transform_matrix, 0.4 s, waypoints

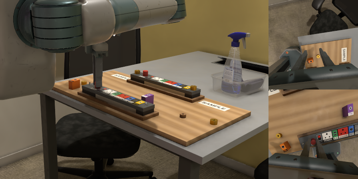R 442 190 77, 0 0 -100, -29 -96 0, 22. L 451 460 165, 0 0 -100, 99 11 0, 56. Camera -299 -988 497, 59 75 -30, 79 -61 2
right matrix: 0.956 -0.292 0.000 0.442 -0.292 -0.956 -0.001 0.190 0.000 0.001 -1.000 0.077; gripper: 0.022
left matrix: -0.112 0.994 -0.002 0.451 0.994 0.112 0.002 0.460 0.002 -0.002 -1.000 0.165; gripper: 0.056

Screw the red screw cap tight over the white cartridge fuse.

right matrix: 0.568 -0.823 -0.002 0.442 -0.823 -0.568 -0.002 0.190 0.000 0.003 -1.000 0.077; gripper: 0.016
left matrix: -0.112 0.994 -0.004 0.451 0.994 0.112 0.002 0.460 0.002 -0.004 -1.000 0.165
